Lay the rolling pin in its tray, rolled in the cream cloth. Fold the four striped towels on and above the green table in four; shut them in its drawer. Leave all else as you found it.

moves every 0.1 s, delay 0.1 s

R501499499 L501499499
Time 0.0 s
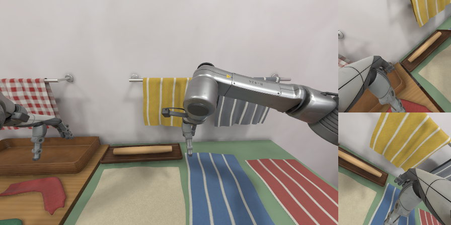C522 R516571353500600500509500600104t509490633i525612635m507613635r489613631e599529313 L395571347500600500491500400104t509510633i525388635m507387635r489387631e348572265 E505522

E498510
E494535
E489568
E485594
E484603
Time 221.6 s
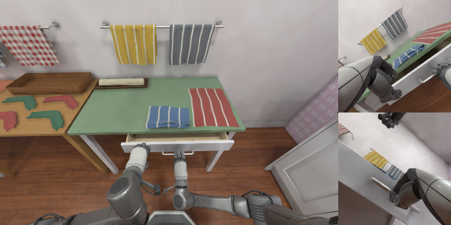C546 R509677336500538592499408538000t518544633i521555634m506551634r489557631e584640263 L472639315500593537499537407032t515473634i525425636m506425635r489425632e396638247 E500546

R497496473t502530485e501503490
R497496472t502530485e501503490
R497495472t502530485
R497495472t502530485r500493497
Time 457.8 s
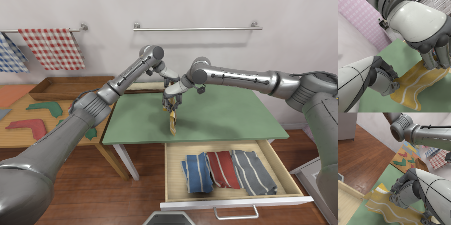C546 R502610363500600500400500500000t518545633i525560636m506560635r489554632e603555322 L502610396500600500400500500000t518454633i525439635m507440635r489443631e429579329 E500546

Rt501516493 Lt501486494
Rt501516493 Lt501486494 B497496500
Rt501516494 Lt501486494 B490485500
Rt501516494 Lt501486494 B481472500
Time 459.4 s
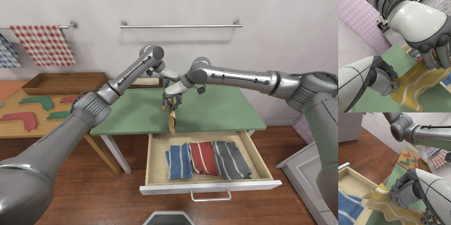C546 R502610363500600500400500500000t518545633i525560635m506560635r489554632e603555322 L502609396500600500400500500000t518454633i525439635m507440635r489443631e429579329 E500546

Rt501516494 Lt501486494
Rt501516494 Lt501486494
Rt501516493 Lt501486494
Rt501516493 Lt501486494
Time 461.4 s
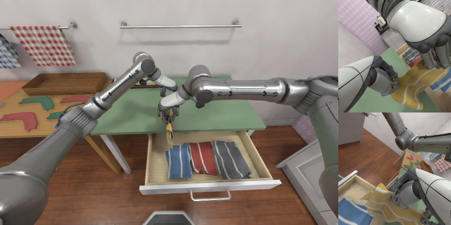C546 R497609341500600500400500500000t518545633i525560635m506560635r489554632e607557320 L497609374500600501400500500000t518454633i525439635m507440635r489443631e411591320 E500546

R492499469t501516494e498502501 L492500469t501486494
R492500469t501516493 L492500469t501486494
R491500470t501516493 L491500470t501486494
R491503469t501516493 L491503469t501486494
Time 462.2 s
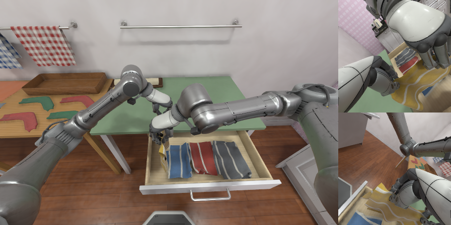C546 R490614317500600500400500500000t518545633i525560636m506560635r489554632e603567321 L490614350500600501400500500000t518454633i525439635m507440635r489443631e399601309 E500546

R499526496t501516493 L499525495t501486494
R500523498t501516493 L500524498t501486494
R500519498t501516494 L500519499t501486494
R500512498t501516494 L500513498t501486494
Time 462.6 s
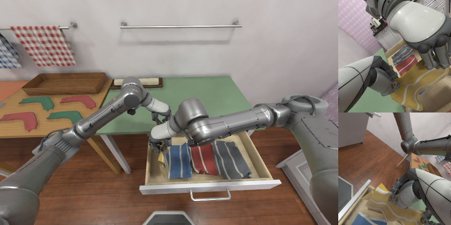C546 R490624316500600500400500500000t518545633i525560635m506560635r489554632e602575319 L489625349500600500400500500000t518454633i525439635m507440635r489443631e398606305 E500546

R500506499t501516494 Lt501486494
Rt501516493 Lt501486494
Rt501516493 Lt501486494
Rt501516493 Lt501486494
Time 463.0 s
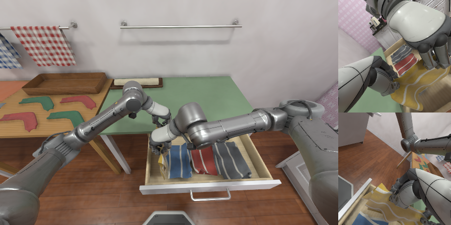C546 R490627316500600500400500500000t518545633i525560636m506560635r489554632e602577319 L489627348500600500400500500000t518454633i525439635m507440635r489443631e398607304 E500546

Rt501516494 Lt501486494
Rt501516494 Lt501486494
Rt501516494 L501500500t501486494
Rt501516493 Lt501486494
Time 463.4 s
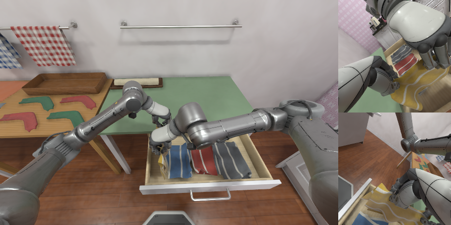C546 R490627316500600500400500500000t518545633i525560636m506560635r489554632e602577319 L490627349500600500400500500000t518454633i525439635m507440635r489443631e398607304 E500546

Rt501516493 Lt501486494
Rt501516493 Lt501486494
Rt501516494 Lt501486494
Rt501516494 Lt501486494
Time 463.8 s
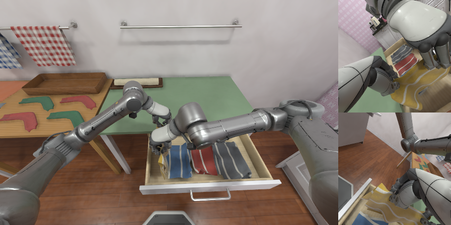C546 R490627316500600500400500500000t518545633i525560635m506560635r489554632e602576319 L490627349500600500400500500000t518454633i525439635m507440635r489443631e398607304 E500546

Rt501516494 Lt501486494
Rt501516493 Lt501486494
Rt501516493 Lt501486494
Rt501516493 Lt501486494
Rt501516494 Lt501486494
R500502499t501516494 L500501499t501486494
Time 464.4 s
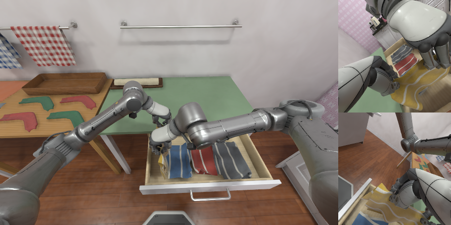C546 R490627316500600500400500500000t518545633i525560635m506560635r489554632e602576319 L490627349500600500400500500000t518454633i525439635m507440635r489443631e398607304 E500546

R500505499t501516494 L500504499t501486494
R500510499t501516494 L500509499t501486494
R500513499t501516493 L500513499t501486494
R500517499t501516493 L500517499t501486494
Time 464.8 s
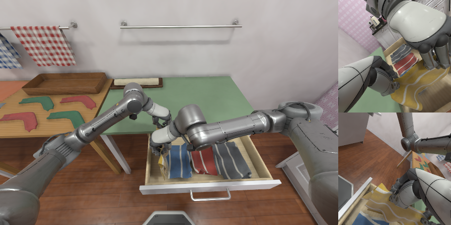C546 R489631316500600500400500500000t518545633i525560636m506560635r489554632e602579318 L490631349500600500400500500000t518454633i525439635m507440635r489443631e398608303 E500546

R501520499t501516493 L501519499t501486494
R501520499t501516494 L501520499t501486494
R501519499t501516494 L501519499t501486494
R503518499501500501500t501516494 L502517499t501486494
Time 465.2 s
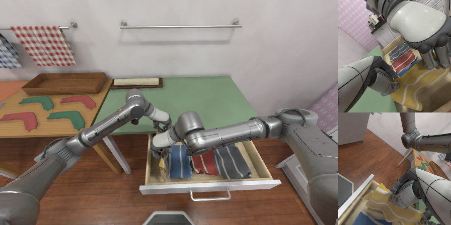C546 R490639316500600500400500500000t518545633i525560635m506560635r489554632e602585315 L490639349500600500400500500000t518454633i525439635m507440635r489443631e399612300 E500546

R505517499t501516493 L505516499t501486494e508509496
R510516498500500502500t501516493 L510515499500500502500t501486494e513508500
R515515499500500502500t501516493 L515515499t501486494
R519514499500500503500t501516494 L518514499501501503500t501486494
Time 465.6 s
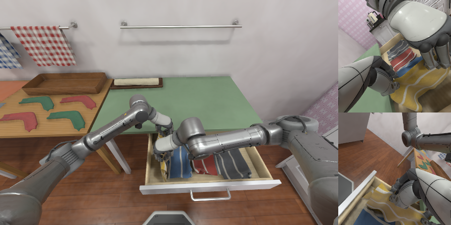C546 R493646316498600500400498500000t518545633i525560635m506560635r489554632e607589311 L494646349498600500400498500000t518454633i525439635m507440635r489443631e403615300 E500546

R518514499500500503500t501516494 L518514499501500503500t501486494
R517514499500500503500t501516494 L517513499501500503500t501486494
R516514499501500502500t501516493 L516513499500500502500t501486494
R516514499501500502500t501516493 L516513499500500502500t501486494
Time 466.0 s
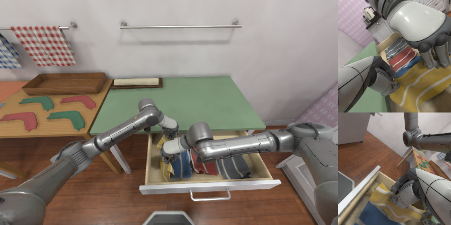C546 R500652316494600500400494500000t518545633i525561636m506560635r489554632e614590304 L500652349494600500400494501000t518454633i525439635m507440635r489443631e409617301 E500546

R516514499500500502500t501516493 L516514499500500502500t501486494
R516514499500500503500t501516494 L516514499501500503500t501486494
R516514499500500503500t501516494 L515513499501500503500t501486494i498510496
R516514500500500502500t501516494 L515513499t501486494
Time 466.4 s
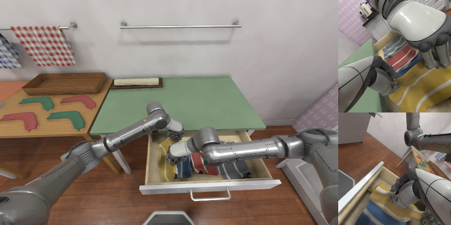C546 R507658316490599500401490500000t518545633i525560636m506560635r489554632e620591299 L507658349490599500401490500000t518454633i525439635m507440635r489443631e416618303 E500546

R516514500500500502500t501516494 L516513499500500502500t501486494
R515513500500500502500t501516493 L516513500500500502500t501486494
R516513499500500502500t501516493 L517513500501500502500t501486494
R516513499500500502500t501516493 L516513500501500502500t501486494
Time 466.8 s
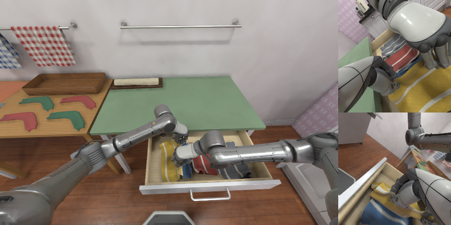C546 R513664316487599500401487500000t518545633i525561636m506560635r489554632e624589295 L513664349487599500401487500000t518454633i525439635m507440635r489443631e423619304 E500546

R517512499500500502500t501516494 L517512499501500502500t501486494
R517512500500500502500t501516494 L517511499500500502500t501486494
R517512500500500502500t501516494 L517511499t501486494
R517511500t501516493 L517511500500500501500t501486494
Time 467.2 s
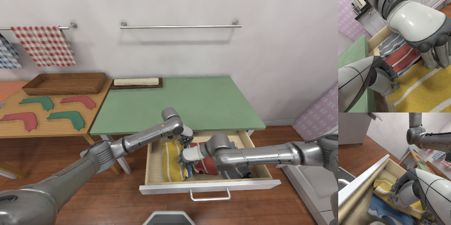C546 R520669317484599500401484500000t518545633i525561636m506560635r489554632e628586292 L520669349484599500401484501000t518454633i525439635m507440635r489443631e431619305 E500546

R517509500500500501500t501516493 L517510500501500501500t501486494
R517508499t501516493 L517508499501500501500t501486494
R516506498t501516494 L516505499t501486494
R513504499t501516494 L513503499t501486494
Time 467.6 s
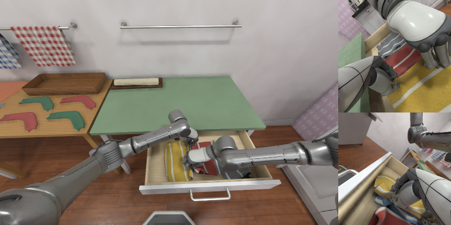C546 R527673316483598500402483500000t518545633i525561636m506560635r489554632e630582291 L527673349482598500402482500000t518454633i525439635m507440635r489443631e438619305 E500546

R509502500t501516494 L509502499t501486494
R505502499t501516493 L504501499t501486494
Rt501516493 Lt501486494
Rt501516493 L500499498t501486494
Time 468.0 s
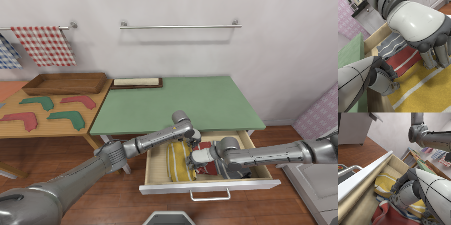C546 R530674317483598500402483500000t518545633i525561636m506560635r489554632e631580291 L530673349483598500402483500000t518454633i525439635m507440635r489443631e441619305 E500546

Rt501516494 Lt501486494
Rt501516494 Lt501486494
Rt501516494 Lt501486494
Rt501516493 Lt501486494
R498499498t501516493 Lt501486494
Rt501516493 Lt501486494
Rt501516494 Lt501486494
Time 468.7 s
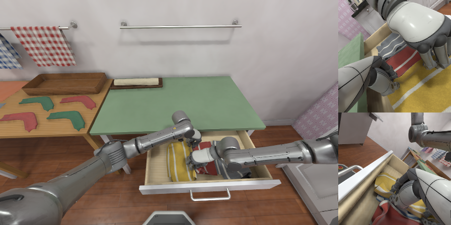C546 R530674316483599500401483500000t518545633i525561636m506560635r489554632e631580291 L530674349483598500402483500000t518454633i525439635m507440635r489443631e441619305 E500546

Rt501516494 Lt501486494
R499499499t501516494 Lt501486494
Rt501516493 Lt501486494
Rt501516494 Lt501486494
Rt500509496i498492497m500498498r500504500 Lt500492497i499506498m499501499r500497500
Rt499496499i499503499m500505499r500512500 Lt498505500i500497500m500494500r500490500
Rt498486501i500510500m500511500r500517501 Lt497515502i500490501m500489501r500486500
Rt497484501i500512500m500511500r500512500 Lt497517502i500489501m500489501r500488500
